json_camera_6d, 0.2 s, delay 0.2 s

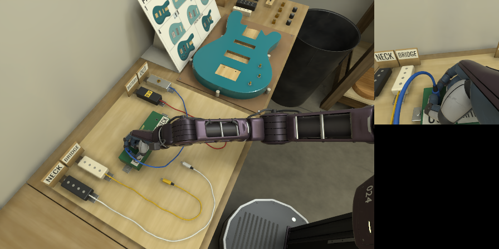R -173 90 660, -55 76 36, -65 -65 38, 2, tips 17 29 90, 15 50 92, 5 38 53, -9 36 47, -18 35 43. Base. Camera 656, 1 -51 -86
{"arm": {"position": [-0.173, 0.090, 0.660], "rotation": [-0.526, 0.030, -0.850, -0.653, -0.655, 0.381], "gripper": 0.002, "thumb": [0.017, 0.029, 0.090], "index": [0.015, 0.050, 0.092], "middle": [0.005, 0.038, 0.053], "ring": [-0.009, 0.036, 0.047], "little": [-0.018, 0.035, 0.043]}, "base": [0.000, 0.000, 0.000]}

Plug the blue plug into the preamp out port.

{"arm": {"position": [-0.158, 0.070, 0.650], "rotation": [-0.519, 0.058, -0.853, -0.666, -0.653, 0.361], "gripper": 0.014, "thumb": [0.015, 0.022, 0.091], "index": [0.014, 0.058, 0.091], "middle": [0.005, 0.037, 0.059], "ring": [-0.009, 0.035, 0.051], "little": [-0.018, 0.033, 0.047]}, "base": [0.000, 0.000, 0.000]}
